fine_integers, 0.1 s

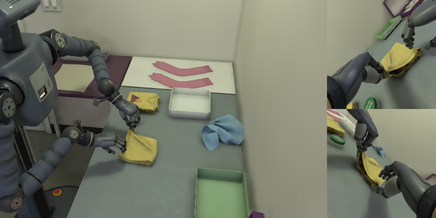R 383 13 58, 38 15 -91, 84 35 41, 30, tips 15 25 124, 21 69 125, 4 70 125, -13 70 122, -28 72 109. L 421 156 73, 24 -11 -97, -88 41 -26, 0, tips 15 -38 125, 20 -50 125, 5 -48 126, -13 -47 122, -28 -48 110. Base. Camera 688 -962 1042, -8 79 -60, 99 11 1
38304,1329,5807,15920,23810,5015,2965,1495,2479,12396,2111,6919,12508,401,6967,12501,-1261,6992,12168,-2764,7189,10927,42071,15588,7259,-16032,25142,-3312,0,1454,-3810,12507,1966,-4960,12534,504,-4838,12599,-1297,-4742,12191,-2804,-4845,10952,0,0,0

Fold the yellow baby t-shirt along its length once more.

38912,1523,5839,16355,24702,3535,2943,1515,2495,12408,2109,6844,12519,400,6929,12458,-1256,6952,12162,-2756,7167,10926,42068,15589,7259,-16029,25147,-3315,16,1698,-6144,11553,1945,-3576,11949,460,-4162,12231,-1296,-4735,12191,-2797,-4840,10952,22,0,0
